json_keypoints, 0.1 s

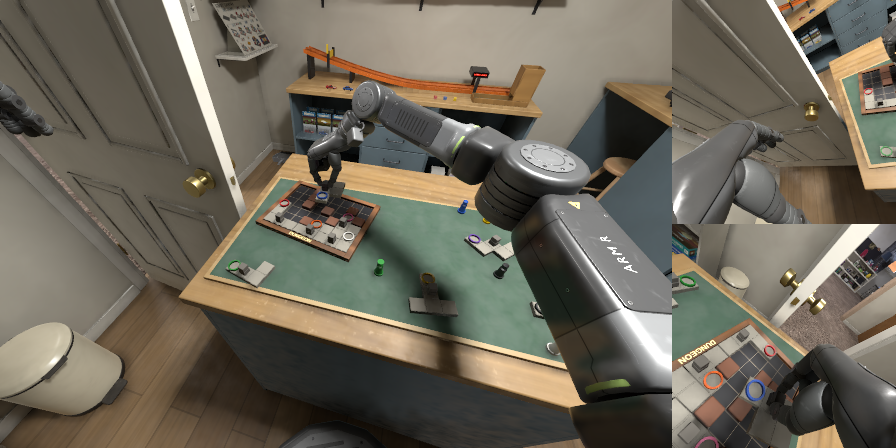R 649 -63 960, 0 0 -100, 38 93 0, 3, tips 15 33 124, 16 58 126, 6 45 63, -10 43 56, -22 42 51. L 425 318 1193, 0 0 -100, -100 0 0, 96, tips 15 12 123, 21 -106 124, 4 -106 125, -13 -107 122, -28 -104 102. Base. Camera 120 -17 1330, 71 -10 -70, -14 -99 1
{"right": {"points": [649.1, -63.2, 1079.8, 644.8, -74.2, 959.8, 653.6, -52.7, 959.7], "thumb": [15.2, 33.3, 124.5], "index": [15.8, 58.1, 125.8], "middle": [6.4, 44.9, 62.6], "ring": [-10.1, 43.2, 55.6], "little": [-22.0, 42.0, 51.1]}, "left": {"points": [424.4, 317.2, 1312.6, 367.0, 317.6, 1192.3, 483.0, 317.6, 1192.8], "thumb": [15.1, 12.0, 123.1], "index": [21.1, -105.6, 124.2], "middle": [4.0, -106.2, 125.3], "ring": [-12.6, -106.9, 121.5], "little": [-28.2, -104.4, 102.2]}, "base": [0.0, 0.0, 0.000]}

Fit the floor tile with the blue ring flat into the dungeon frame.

{"right": {"points": [649.2, -59.9, 1078.8, 645.4, -69.7, 958.8, 652.9, -51.2, 958.7], "thumb": [17.0, 47.0, 120.4], "index": [17.9, 45.2, 121.4], "ring": [-10.3, 43.5, 55.3], "little": [-21.6, 41.9, 51.2]}, "left": {"points": [426.1, 321.5, 1310.7, 368.4, 321.6, 1190.6, 484.4, 321.7, 1190.9]}, "base": [9.5, 29.8, -0.030]}
